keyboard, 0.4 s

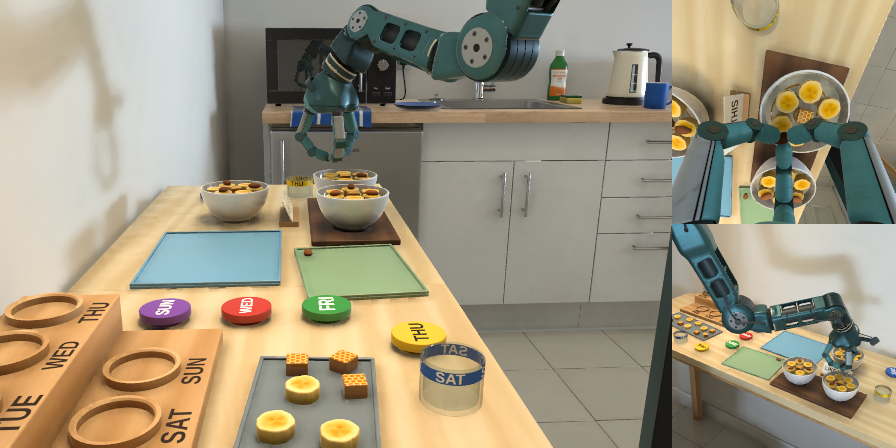R -7 191 1138, 1 100 5, 97 0 -26, 10, tips 0 -14 136, 11 7 136, -11 6 136. Base. Camera 1109, 0 26 96, 100 0 0

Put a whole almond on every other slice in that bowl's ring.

> d1 f8 s1 k1 e1 l1 x10
